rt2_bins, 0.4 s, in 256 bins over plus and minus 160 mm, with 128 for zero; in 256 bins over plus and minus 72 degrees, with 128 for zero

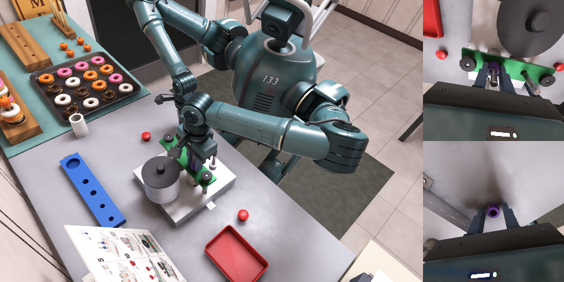R 300 -124 14, 0 0 -100, -49 -87 0, 38. L 418 85 133, 0 1 -100, 3 -100 -1, 24. Base. Camera 716 426 771, -46 -45 -76, -76 64 8

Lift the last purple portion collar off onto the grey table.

0 130 129 154 128 128 125 154 128 128 168 128 128 128 254 128 128 128
